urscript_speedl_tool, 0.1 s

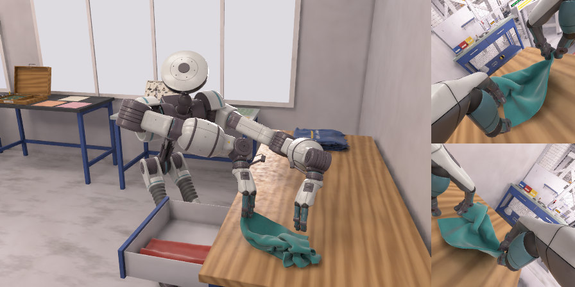R 124 690 1242, 0 100 -9, 5 -9 -99, 0, tips 20 45 154, 30 66 156, 5 64 155. L 329 715 1205, 0 100 0, 42 0 91, 39, tips 21 -28 153, 30 -87 154, 6 -87 154. Base. Camera 1587, 0 31 95, 100 0 0

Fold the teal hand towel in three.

speedl(in_tool([0.000, 0.000, 0.000, 0.00, 0.00, 0.00]), a=5) # right
rq_move(255) # right
set_thumb([0.000, 0.000, 0.000]) # right
set_index([0.000, 0.000, 0.000]) # right
set_middle([0.000, 0.000, 0.000]) # right
speedl(in_tool([0.010, -0.024, 0.084, 0.00, 0.01, 0.18]), a=5) # left
rq_move(173) # left
set_thumb([0.000, 0.000, 0.000]) # left
set_index([0.000, 0.000, 0.000]) # left
set_middle([0.000, 0.000, 0.000]) # left
set_base([0.000, 0.000, 0.00])
